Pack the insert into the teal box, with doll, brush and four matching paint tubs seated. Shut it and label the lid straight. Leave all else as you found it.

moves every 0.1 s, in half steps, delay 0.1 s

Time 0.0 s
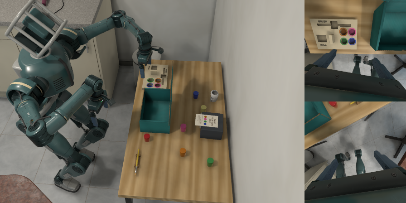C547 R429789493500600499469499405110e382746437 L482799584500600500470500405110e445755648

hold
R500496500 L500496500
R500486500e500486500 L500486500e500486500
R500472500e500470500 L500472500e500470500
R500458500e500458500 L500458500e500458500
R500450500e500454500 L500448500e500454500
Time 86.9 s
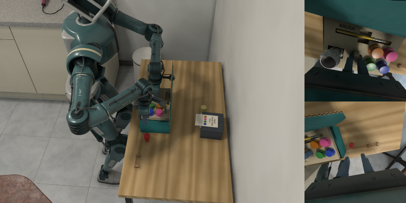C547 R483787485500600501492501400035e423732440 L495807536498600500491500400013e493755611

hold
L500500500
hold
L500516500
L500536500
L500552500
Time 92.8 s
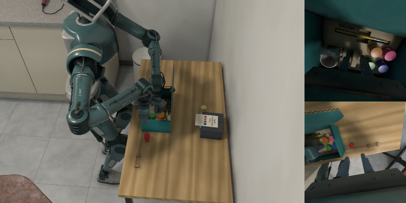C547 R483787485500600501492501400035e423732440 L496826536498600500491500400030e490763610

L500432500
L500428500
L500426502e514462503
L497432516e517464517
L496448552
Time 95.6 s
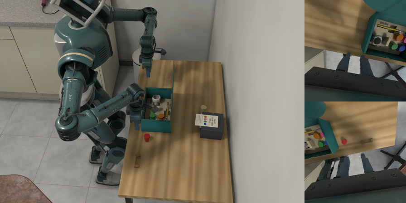C547 R470787473500600501490500401035e409732430 L482797571500600500490500400030e484751645

B465466492
B465466491
B467467492
B471471493
B476477494
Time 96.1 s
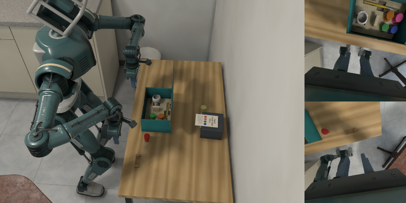C547 R449787455500600501487501401035e387732413 L463797552500600500487500401030e468751626

B483483496
B490490498
hold
hold
hold
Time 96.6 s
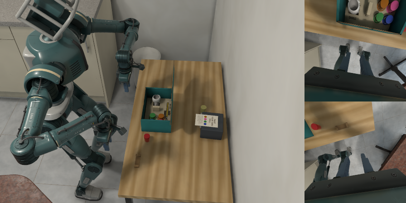C547 R443787450500600501486501401035e380732409 L458797547500600500487500401030e463751621

hold
hold
R523494512500490498495 L523490510500512498500
R550486528500478496500 L546480521500522498500
R573482541500468496500 L566472529500530496500
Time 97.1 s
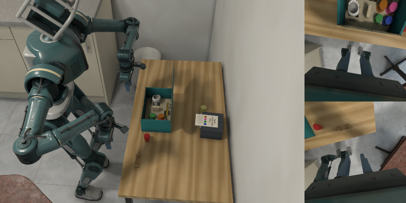C547 R448786452501600501494501400030e386732409 L463795549501600500479500402030e463749623

R584480546500464496500 L574470531500536496500
R590480552502462494500 L579470532498538494500
R590480554501462492500 L579470532495538492500
R586482550501464492500 L574472529495538492500
R582482546501462492500e573488533 L570472527495538492500
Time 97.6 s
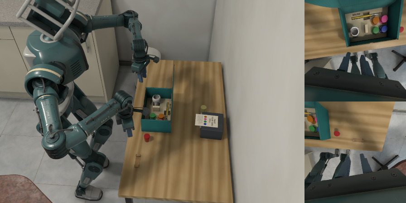C547 R470781465506600502526500404030e411731415 L482787557506600496449499414030e461743631

R573484543504462494500 L564476525495538492500
R565486539504464494500 L560478524495538492500e495484514
R559488538504464494500 L556478520496538494500e495480514
R554488532503464492500 L549482518496538494500
R550490530506462494500 L547482517494538494500
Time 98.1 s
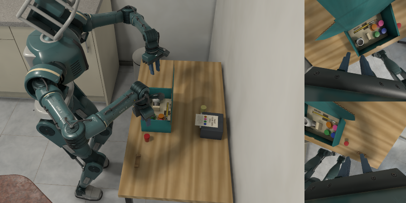C547 R487777475509599507557501418030e425729423 L498781563509599489423500437030e460740635

R548488529506462494500 L545480517494538494500
R544490529504462494500 L543482517494538496500
R542490527504462496500 L541482515496538496500
R540492527506462496500 L539484513496538496500
R540492525506464496500 L537484513496538498500
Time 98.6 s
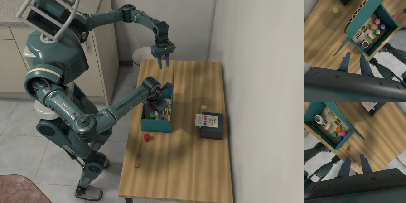C547 R499774482510598515582501442030e434730430 L509776567507598481406500466030e460738635

R538494525506464496500 L537486513494538498500
R536494523506464498500 L535488511494536498500
R532496522506466498500 L529492510496530498500
R528498520504470498500 L523494508498524498500
R521500517504474498500 L516498505498520500500
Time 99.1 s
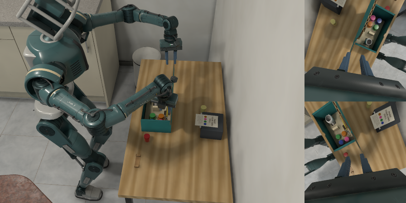C547 R508773488506597522595501470030e441731438 L517774570501597476400500495030e462737631

R517500513504478498500 L516500505498518500500
R517502513502482498500 L514506503498516500500
R517504513502484498500 L510510499498514500500
R513510513502484500500 L506512500500508500500
R511514509502488500500 L506506502500504498500
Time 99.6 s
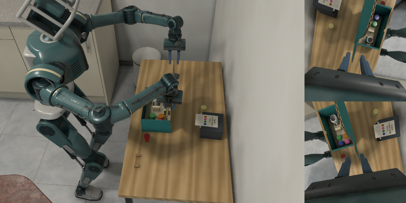C547 R512774492503597525599500487030e445732444 L520775571497597474400500508030e463738628

R507510508502492500500 L502502500
R504504504 L500500500500500500500
R502502502500498500500
hold
hold
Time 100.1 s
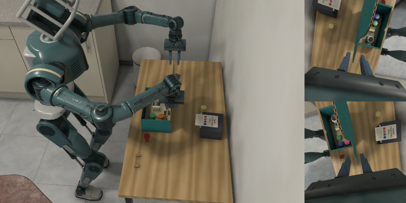C547 R513776493502597526600500491030e446733445 L520776571498597474400500509030e463738628

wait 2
R503518510500502500500 L499512488
R505538520500504500500e505508508 L498524478500498500500
R506548522500504500500 L498534476e503510490
R503542514 L499536482
R501524508 L499532488
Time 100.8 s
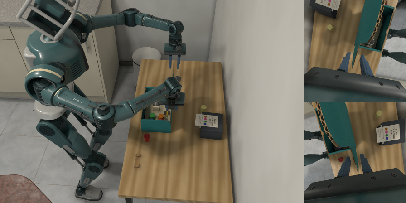C547 R515784496503597526599500489030e447735447 L520781567498597474400500508030e463740626

L499528492
R500500500 L502514496
hold
hold
R500500500500500500470 L498500500500498500470
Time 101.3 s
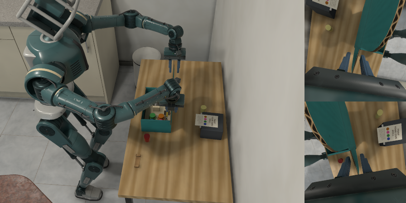C547 R514785497503597526599500489030e447735447 L520785565498597474400500508030e463742625

hold
L500500500500500500500
hold
hold
L500500500
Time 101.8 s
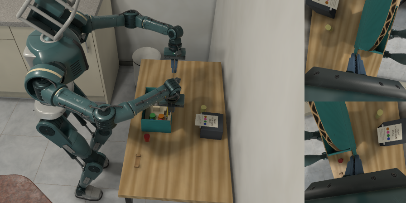C547 R514785497503597526599500489003e447735447 L520785565498597474400500508002e463742626

R500500500500502500500 L500500500500498500500
R498500500500510498500 L496500500500490498500
R494500500500520498500 L494500500500480498500
R490500501500530498500 L490500501500470498500
R486500503500536498500 L488500501500464498500
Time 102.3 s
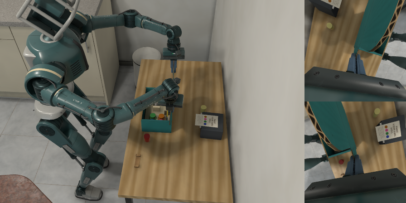C547 R513785497507596525597499477002e445735444 L519785565502597474400501495002e462742628

R486500503500540498500 L486500501498462496500
R486500503500540498500 L486502499498462496500
R486500503500540498500 L486502499498460498500
R488500503500538498500 L486502497498460498500
R488500505500538498500 L488502497498462498500e493498515
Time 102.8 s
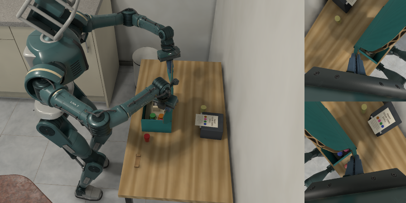C547 R510785498519596521583496445002e441735439 L515785565514596476408504461002e459744634

R488500505500540500500 L488502497498462498500e495494512
R488502505502540500500 L488502497498462498500
R488502505502538498500 L488502495498462498500
R490502507502538498500 L490502495498462498500
R490502507502540498500 L490502495498460498500
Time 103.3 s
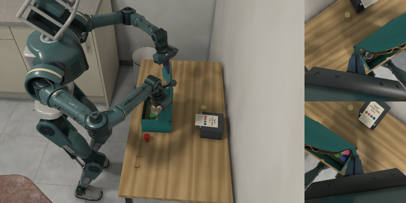C547 R507786500528595515560495420002e440735437 L512786564524595480426504433002e458744636

R493502509502540500500 L490502495498460498500
R493502509502538500500 L489502493496462498500
R493502509502538498500e507490508 L491502493496462498500
R493502509502538498500e509494511 L491502493496462498500
R493502509502540500500e509498511 L491502491496462498500
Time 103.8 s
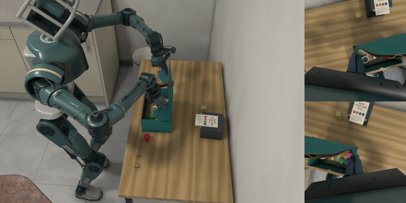C547 R505786502535594507529496404002e441734438 L510786562532594487454503411002e459745635

R495502510502538500500e513500517 L493502490496462498500
R495502510502538498500 L493502490496462496500
R495502510504538498500 L493504490496462496500
R491504511504534494500 L491506491495468492500
R487508509501526488500 L485508493495474486500
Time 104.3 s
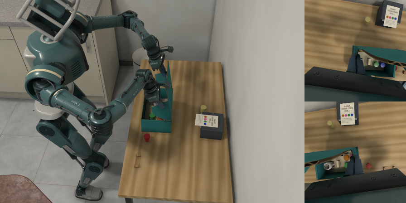C547 R504786505539592498495500400002e443735442 L508786560538592496486501401002e460747631

R478514506498514478500 L478514498494484476500e489512515
R470520504496506470500 L470520500496494468500e484516523
R466524504496502466500 L468526502497500464500e480522528
R468526504495500464500 L468528502497502464500
R472528504496500466500 L470530502497500464500
